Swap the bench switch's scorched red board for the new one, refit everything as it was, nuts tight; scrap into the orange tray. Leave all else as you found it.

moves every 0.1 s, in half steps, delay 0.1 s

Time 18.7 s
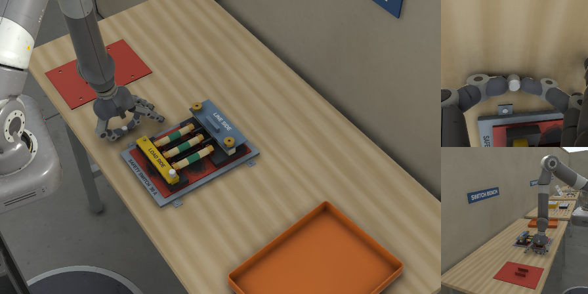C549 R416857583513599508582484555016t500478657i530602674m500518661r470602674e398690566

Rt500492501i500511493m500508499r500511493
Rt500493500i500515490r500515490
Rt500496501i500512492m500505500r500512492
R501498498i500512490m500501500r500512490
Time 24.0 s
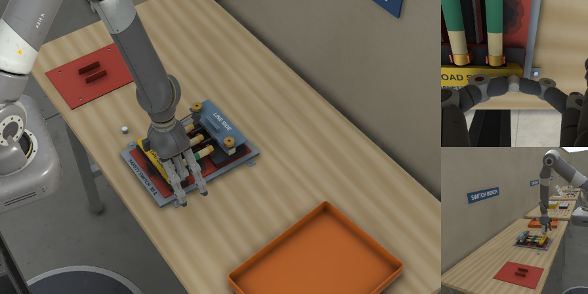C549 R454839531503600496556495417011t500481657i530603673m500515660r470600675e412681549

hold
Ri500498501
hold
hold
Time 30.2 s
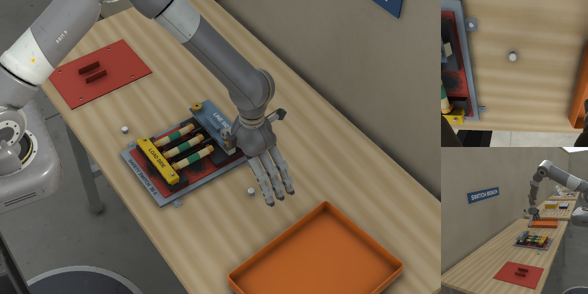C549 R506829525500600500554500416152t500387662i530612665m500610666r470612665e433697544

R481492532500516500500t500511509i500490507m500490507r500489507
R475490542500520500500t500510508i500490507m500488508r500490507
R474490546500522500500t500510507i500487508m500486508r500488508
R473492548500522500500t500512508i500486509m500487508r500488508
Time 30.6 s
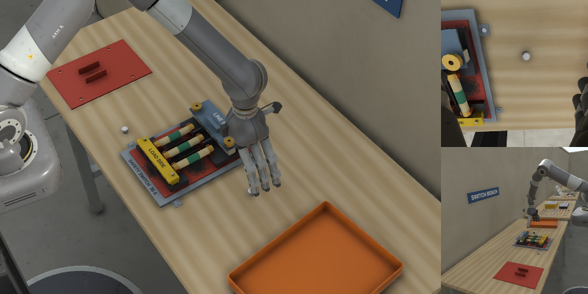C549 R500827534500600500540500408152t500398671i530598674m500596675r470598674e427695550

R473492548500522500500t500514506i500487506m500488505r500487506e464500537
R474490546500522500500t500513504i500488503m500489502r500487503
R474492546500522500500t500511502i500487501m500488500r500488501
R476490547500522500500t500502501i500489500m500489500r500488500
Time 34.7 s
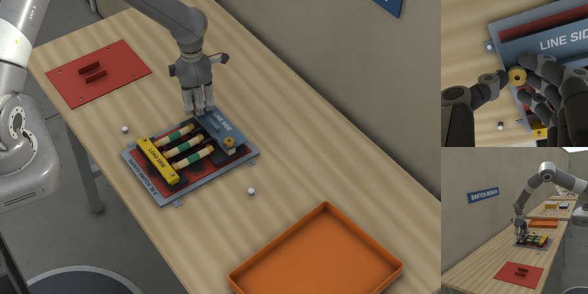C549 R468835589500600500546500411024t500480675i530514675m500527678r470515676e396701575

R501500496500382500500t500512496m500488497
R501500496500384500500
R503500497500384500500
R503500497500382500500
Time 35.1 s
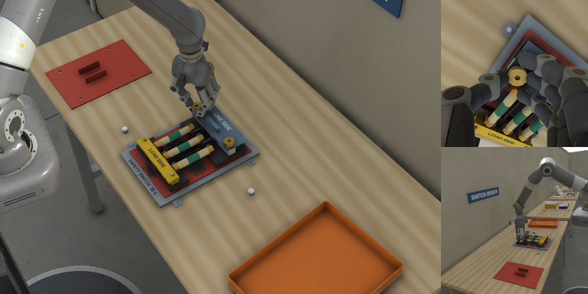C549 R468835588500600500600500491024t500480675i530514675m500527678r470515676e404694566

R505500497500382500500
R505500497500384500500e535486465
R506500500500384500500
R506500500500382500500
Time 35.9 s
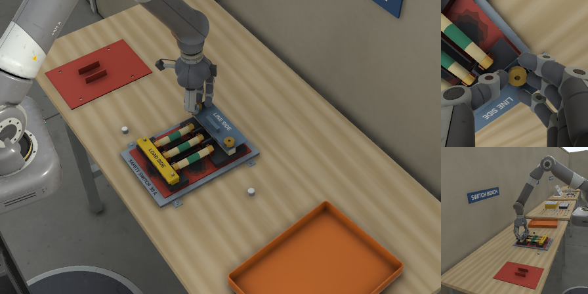C549 R469835587500600500499500600024t500480675i530514675m500527678r470515676e421689550

R501500504500382500500e529500470
R501500504502382501500
R500500506502384501500
R498500506500384500500
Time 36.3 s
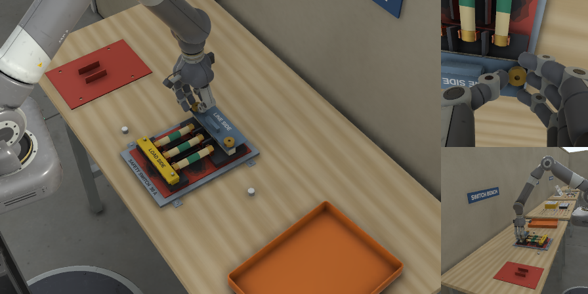C549 R470835588500600500415500553024t500480675i530514675m500527678r470515676e428689542

R496500505500382500500
R497500503500388500500t500509497i500499500m500490497e526506473
R497500501499428502500t500504499m500496499
R496498499499478502500t500499500i500501500m500501500r500501500
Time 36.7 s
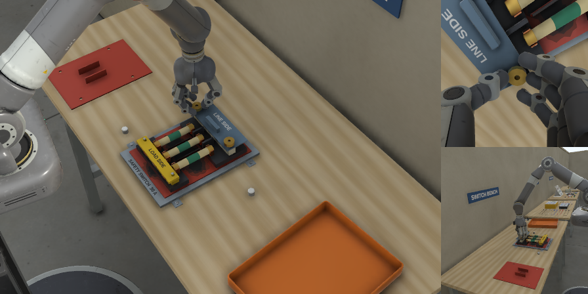C549 R470835589500600500400500491025t500479676i530513675m500527679r470515676e433690537

R496498499500540500500t500498500i500503500m500502500r500502500
R497496497500590500500t500497499i500505500m500504500r500504500
R498496499500610500500t500497499i500505500m500505500r500505500
R499500497500614500500t500492500i500510501m500505500r500509501
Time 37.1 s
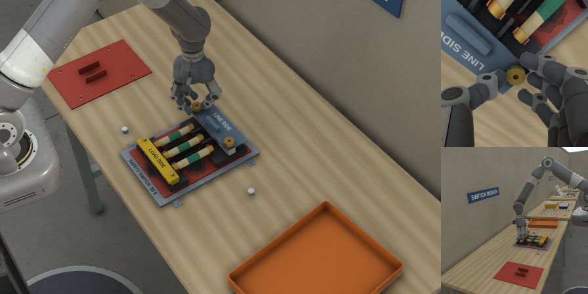C549 R469834588500600500416500555032t500476675i530518675m500531679r470519676e429689540

R499500497500616500500i500510502m500501500r500509502e466496537
R499500497500616500500i500509502m500497500r500508502
R497498501500614500500
R500500500500614500500i500503501
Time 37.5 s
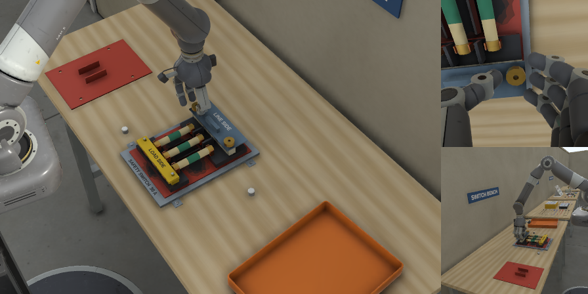C549 R469834588499600500479500598037t500470675i530527677m500530679r470528678e422688548

R500500500498614499500
R498500499498614499500r500501500
R497500501500614500500e461508540
R497500501500614500500
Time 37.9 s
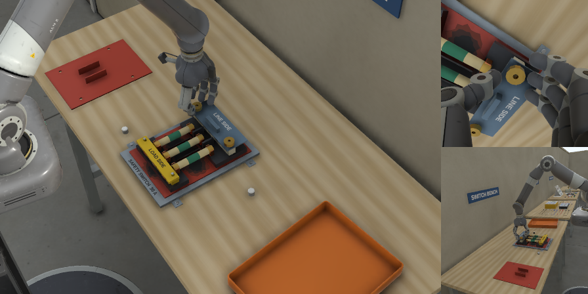C549 R469834588499600500571500570037t500469676i530528678m500529679r470529678e414689556

R497500501500614500500
R499500502500614500500
R499500502498614499500
R499500502498614499500
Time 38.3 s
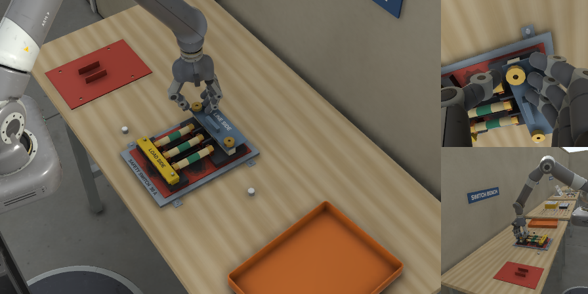C549 R468834588499600500600501500037t500469676i530528678m500529679r470529678e406692564

R501500503501614498500
R502500501501614498500
R500502500500614500500e459534541
R500504500500614500500
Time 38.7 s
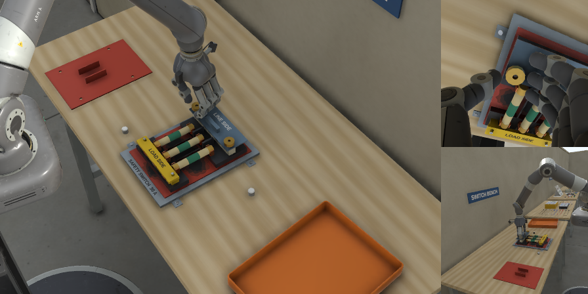C549 R469834589500600500563500422037t500469676i530528678m500529679r470529678e398698572

R502504501500614500500
R502504501500614500500t500503500i500497500m500495499r500497500
R503504499500614500500t500510500i500495500m500494499r500495500
R502502501500608500500
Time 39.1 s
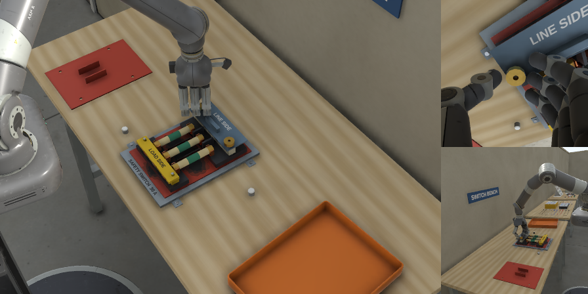C549 R469835589500600500480500402031t500472676i530526678m500526678r470527678e390707580

R502500501500570500500t500504500i500495500m500499500r500495500
R500500500500524500500t500499500i500495500r500495500
Ri500495500r500495500
Rt500505498i500499499m500497499r500499499
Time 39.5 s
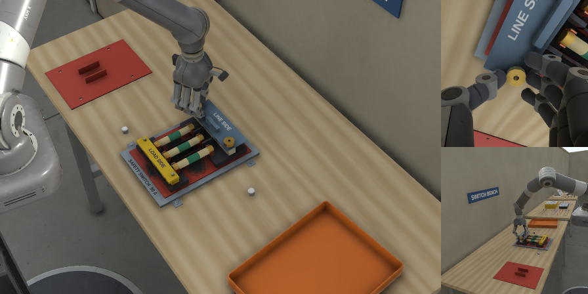C549 R469835589500600500450500413028t500475676i530520678m500527678r470520678e388711582

R500500500498494499500t500511497i500498499m500494499r500498499
R500500500500458500500t500514496i500497498m500493498r500497498e506490494
R498500499500416500500t500511497m500493498
R499500497500396500500t500509497m500491497
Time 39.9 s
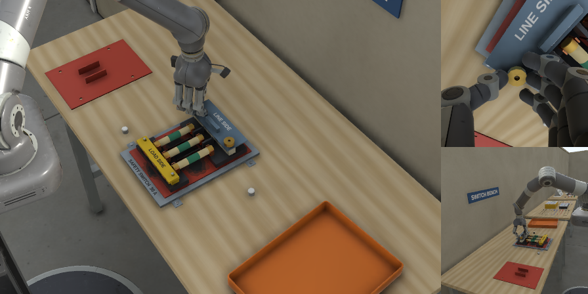C549 R469835589500600500481500402024t500480675i530518676m500527678r470518676e390708580

R499500496500392500500i500499500r500499500
R499500496500392500500t500508498m500491498
R499500496500392500500t500507498
R499500496500390500500
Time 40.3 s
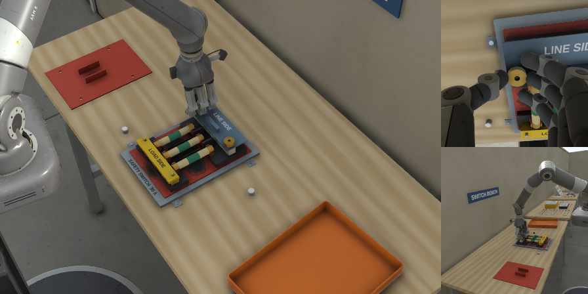C549 R468835589500600500560500420024t500479675i530517676m500527678r470517676e397699573

R501500496500390500500
R501500496500392500500
R503500497500392500500
R503500497500392500500e532482469
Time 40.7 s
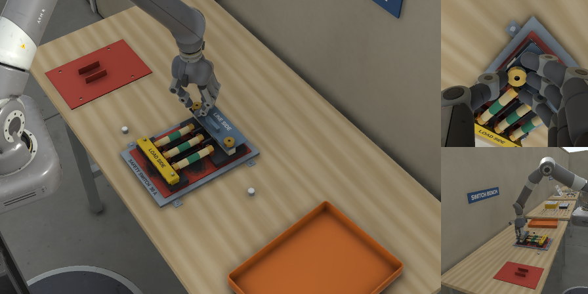C549 R468835588500600500600500501024t500479675i530517676m500526678r470517676e406693565

R503500497500392500500
R504500499500392500500
R504500499500392500500
R504500499500392500500
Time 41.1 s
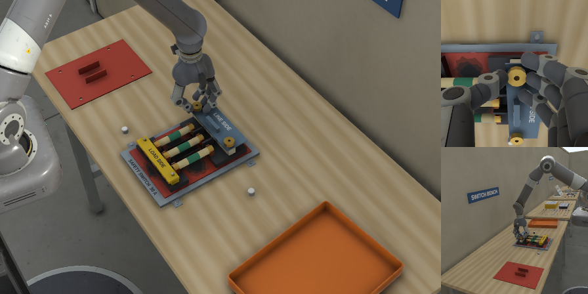C549 R468835588500600500567500575024t500479675i530517676m500526678r470517676e413690558

R504500501500392500500
R503500503502390501500
R503500503502390501500
R503500503500392500500e529500472
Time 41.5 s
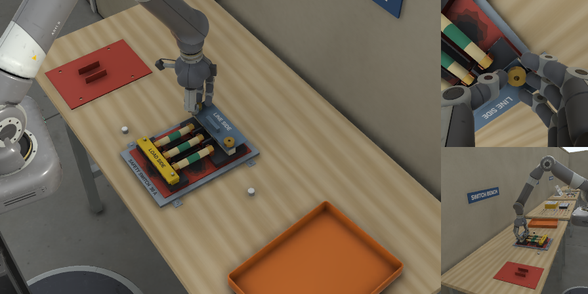C549 R469835587500600500489500599024t500479675i530517676m500526678r470517676e421688549

R501500504500392500500
R501500504500392500500
R501500504500392500500
R499500504499392502500
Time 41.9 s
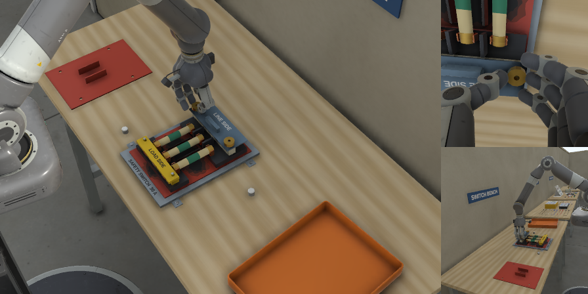C549 R470835588500600500426501567024t500479676i530517676m500526678r470517676e427689543

R499500504499392502500e529506472
R499502504502392501500
R497500501502398501500t500507498m500493498
R497500501500434500500t500503499m500497499
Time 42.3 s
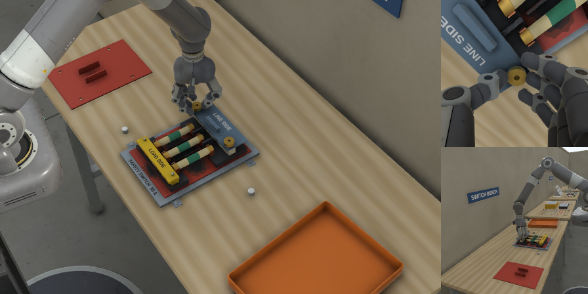C549 R470835588500600500401500485024t500479676i530517676m500526679r470517676e433690536

R498498499500482500500t500499500i500501500m500501500r500501500
R498496499500538500500t500498500i500502500m500502500r500502500
R499496497500586500500t500497500i500504500m500503500r500504500
R499498497500606500500t500496500i500505500m500505500r500505500e470492532
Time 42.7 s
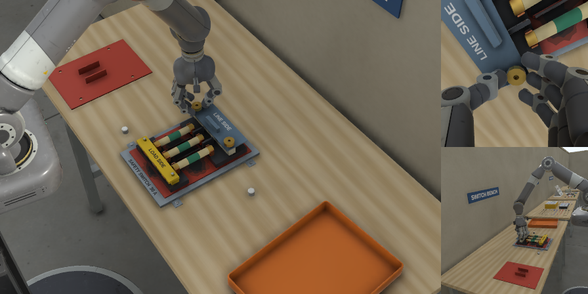C549 R470834588500600500401500514029t500476676i530519676m500528679r470519676e432689538

R499500497500608500500t500492500i500508501r500508501
R498500499500608500500i500508502m500500499r500507502
R501500498500610500500t500495500r500506501
R501498498500608500500i500504501
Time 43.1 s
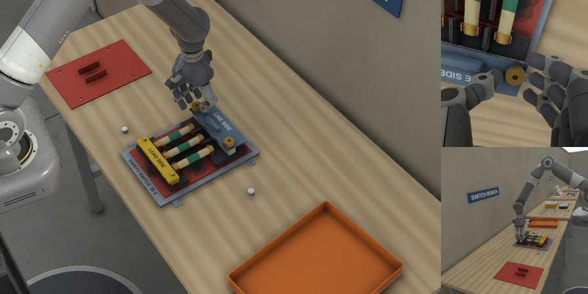C549 R469834588500600500454500589038t500469676i530527678m500530678r470527678e425688544

R498498499500608500500r500502500e467500535
R497500501500608500500m500499500
R497500501500608500500
R498500499500608500500
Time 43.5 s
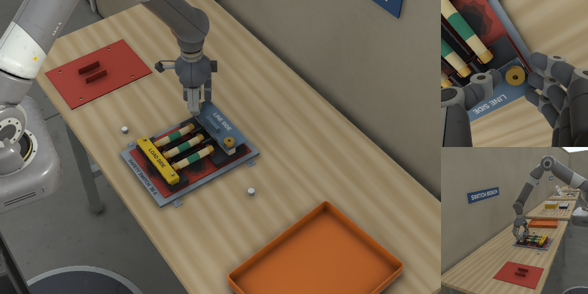C549 R469834588500600500525500597038t500469676i530529678m500530678r470528678e418688552

R498500499500608500500
R498500499500608500500
R497500501500608500500e461514540
R499500502500608500500
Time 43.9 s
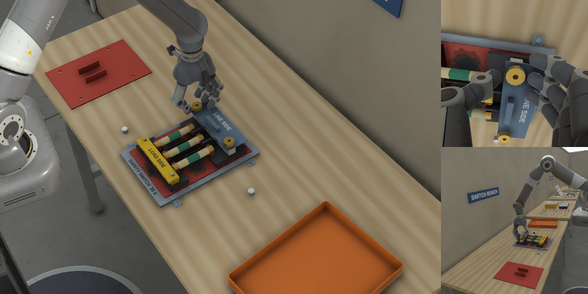C549 R469834588500600500589500546037t500469676i530529678m500529678r470528678e411690559

R499500502500606500500
R500500500500606500500
R502500501498608499500
R501500503498608499500
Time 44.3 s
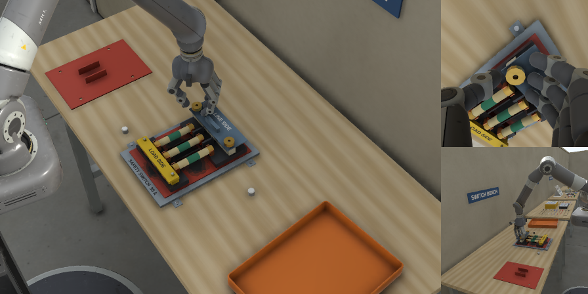C549 R469834588500600500594500465037t500469676i530529678m500529678r470528678e403694567

R499502502500608500500
R500502500500608500500
R502502501500608500500e462536538
R502504501500608500500
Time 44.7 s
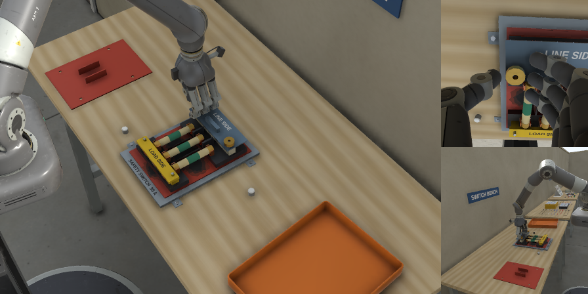C549 R469834589499600500526500404037t500469676i530529678m500529678r470528678e395701575

R502506501500608500500t500504500i500496500m500497500r500498500
R503504499500608500500t500505500i500495500m500490500r500490500
R501502498498602499500t500505500i500495500
R500500500498566499500t500505500i500495500m500501500r500496500
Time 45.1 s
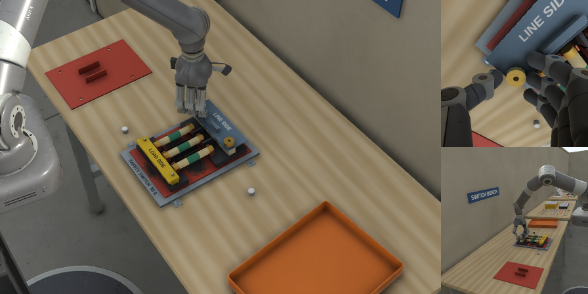C549 R469835589499600500456499410029t500473676i530525678m500525678r470522678e388710582

R499500502501524498500t500505500i500495500r500497500
Rt500505500i500495500
Rt500502499i500500499m500495499r500499500
R500500500500494500500t500505498i500499499m500492499r500497499
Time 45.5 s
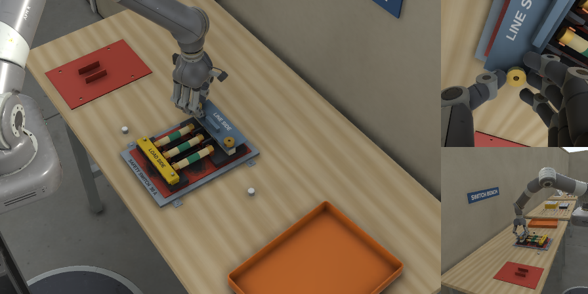C549 R469835589500600500447500415027t500476676i530520678m500527678r470519678e387711582

R500500500499456502500t500508497i500498499m500491499r500496499
R498500499499412502500t500508497i500497499
R501500498500390500500t500508497i500497499m500492498r500497499e528462474
R499500497500386500500m500491498
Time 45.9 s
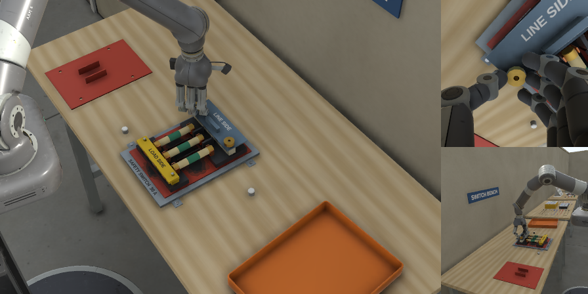C549 R469835589500600500501500400024t500478675i530518677m500526679r470516677e392705578

R499500497500386500500i500498500r500498500
R499500497502388501500
R499500497502388501500
R501500498500388500500
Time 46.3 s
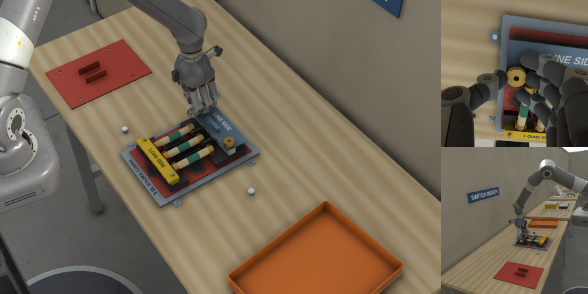C549 R468835589500600500577500436024t500478675i530516677m500526679r470514677e400697570

R501500498500388500500
R501500498500386500500e535478465
R503498499500386500500
R503500499499388502500
